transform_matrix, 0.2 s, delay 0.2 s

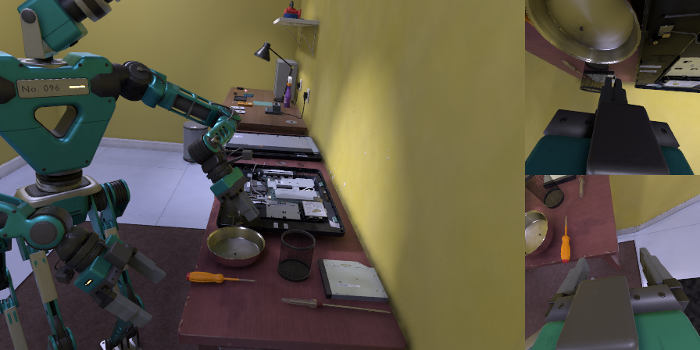R 581 -27 86, 48 57 -67, 72 -69 -6, 94. L 498 309 106, 62 31 -72, -43 90 2, 5. Camera 1057 -265 549, -63 68 -38, 71 70 8
right matrix: 0.495 0.724 0.480 0.581 0.456 -0.687 0.566 -0.027 0.739 -0.062 -0.670 0.086; gripper: 0.094
left matrix: -0.656 -0.434 0.617 0.498 -0.305 0.901 0.310 0.309 -0.691 0.015 -0.723 0.106; gripper: 0.005

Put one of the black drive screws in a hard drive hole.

right matrix: 0.496 0.724 0.480 0.581 0.455 -0.687 0.566 -0.027 0.739 -0.062 -0.670 0.086
left matrix: -0.421 -0.790 0.445 0.513 -0.502 0.612 0.610 0.355 -0.755 0.033 -0.655 0.107; gripper: 0.006
